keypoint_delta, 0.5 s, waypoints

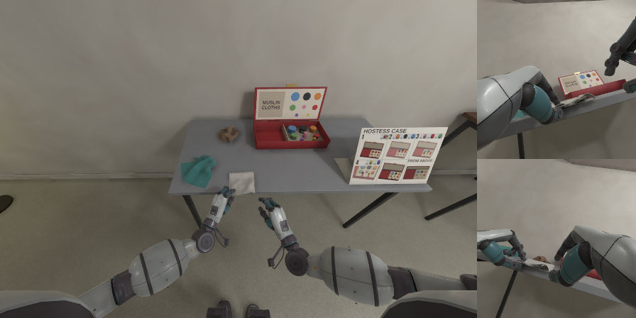R 109 697 339, -44 46 77, 0 -86 52, 14, tips 22 34 153, 23 82 155, 9 54 93. L -31 720 414, 46 44 77, 1 87 -50, 0, tips 21 -42 153, 24 -69 155, 9 -54 93. Base. Head 0 48. Camera 733, 0 74 67, 100 0 0

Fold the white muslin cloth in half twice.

R500500500500504497500497502t499500499i500500500m500500500 L500499499t500493501i501504500m500500499 B500500500 E500500
